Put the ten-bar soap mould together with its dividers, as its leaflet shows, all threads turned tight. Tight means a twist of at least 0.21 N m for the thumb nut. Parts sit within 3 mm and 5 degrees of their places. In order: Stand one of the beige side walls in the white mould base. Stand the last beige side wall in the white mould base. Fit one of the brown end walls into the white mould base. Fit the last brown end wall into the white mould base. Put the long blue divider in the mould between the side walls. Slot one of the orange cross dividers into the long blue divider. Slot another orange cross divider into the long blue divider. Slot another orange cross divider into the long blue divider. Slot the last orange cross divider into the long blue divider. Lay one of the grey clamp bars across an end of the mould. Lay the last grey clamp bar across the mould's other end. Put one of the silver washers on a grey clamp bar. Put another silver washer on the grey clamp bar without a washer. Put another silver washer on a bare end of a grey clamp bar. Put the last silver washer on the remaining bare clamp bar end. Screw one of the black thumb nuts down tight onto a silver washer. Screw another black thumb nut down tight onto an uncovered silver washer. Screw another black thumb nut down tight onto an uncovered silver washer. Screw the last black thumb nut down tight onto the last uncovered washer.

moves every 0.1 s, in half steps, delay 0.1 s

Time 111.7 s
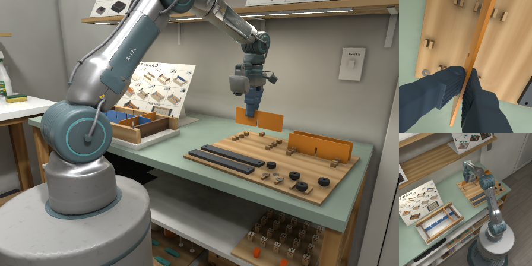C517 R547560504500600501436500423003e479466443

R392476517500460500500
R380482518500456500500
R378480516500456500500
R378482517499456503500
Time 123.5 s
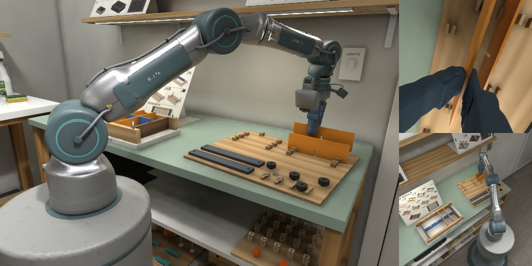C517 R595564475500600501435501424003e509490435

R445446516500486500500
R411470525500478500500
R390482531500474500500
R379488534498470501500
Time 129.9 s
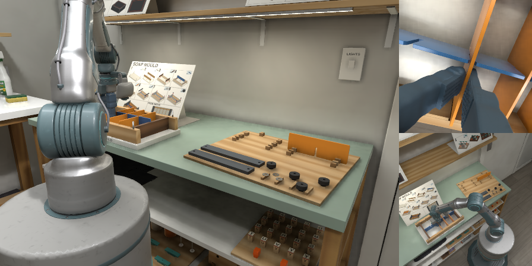C517 R410573532500600500581500442003e422458453

hold
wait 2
R503494498
R507484495
R508470494
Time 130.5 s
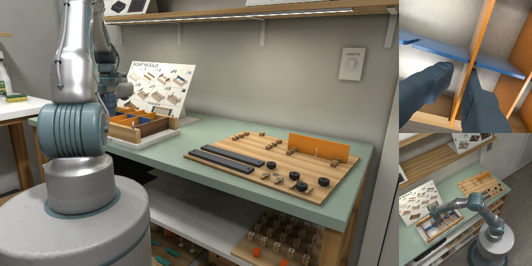C517 R410573532500600500581500442018e422458453

R505452494
R508440494
R528442487500506500500
R554452479500514500500
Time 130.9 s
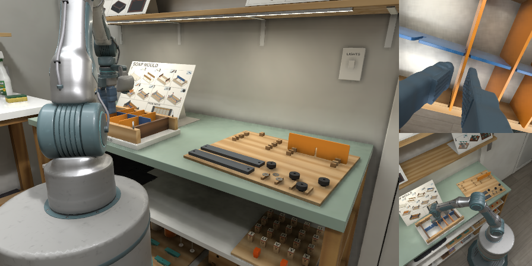C517 R411565531500600500581500442018e423456448

R584472468500522500500
R604488462500528500500
R616496457499532498500
R616498456499532499500
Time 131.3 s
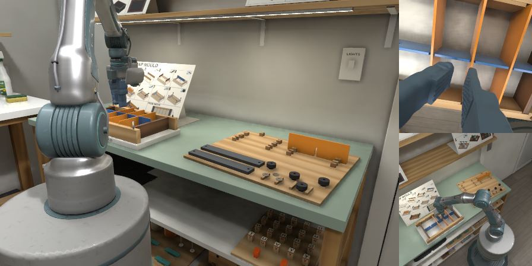C517 R429559525500600500571500429018e431451439

R615498457499530499500
R615498456500530500497
R616498455500530500497
R617498456499532497500
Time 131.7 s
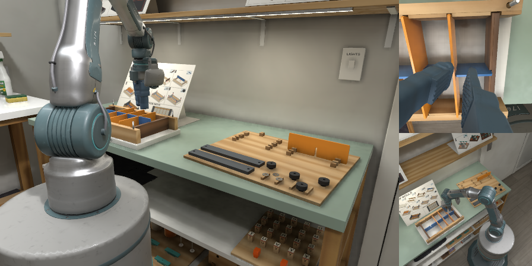C517 R452559517499600500554501416015e438449434

R616500458499532497500
R615500456499530497500
R616498458499530497500
R615498457499530497500
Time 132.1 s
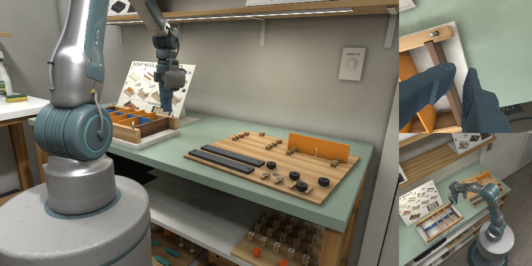C517 R476559508499600500534501406015e445449431

R615498458499532497500
R615500456499532498500
R615500457498530498500
R615500459500530498500
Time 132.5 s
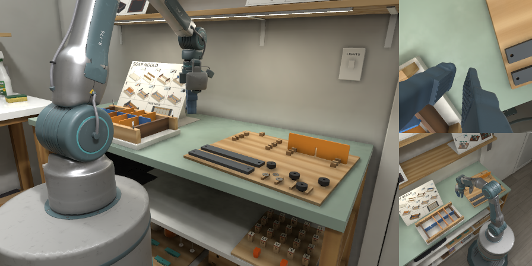C517 R499559500499600500512500401015e453451431

R616498459500530498500
R616498457498532498500
R616498457498532498500
R615500458500530498497
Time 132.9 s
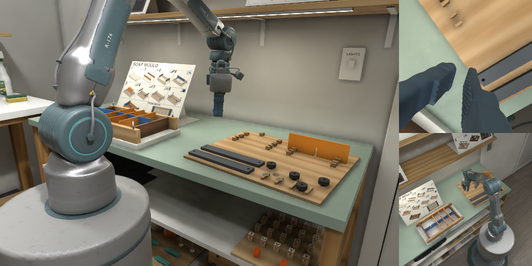C517 R520559492499600500493500400015e461453431

R614500459500530498500
R615500459499532496500
R614498459499532496500
R615498458499530498500
